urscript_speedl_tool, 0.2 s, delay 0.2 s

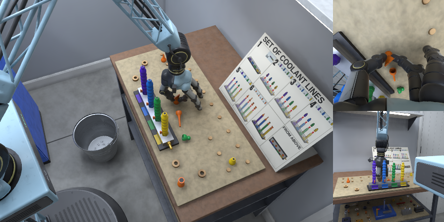R 41 914 678, 3 100 2, 99 -2 -16, 7, tips 0 -15 175, 30 97 175, 0 15 177, -30 98 175. Base. Camera 957, 0 83 56, 100 0 0

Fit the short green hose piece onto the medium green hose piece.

speedl(in_tool([0.000, 0.000, 0.000, 0.00, 0.00, 0.00]), a=5)
rq_move(238)
set_thumb([0.000, -0.075, 0.029])
set_index([0.000, 0.006, 0.000])
set_middle([0.000, 0.112, 0.050])
set_ring([0.000, 0.006, -0.003])
set_base([0.000, 0.000, 0.00])
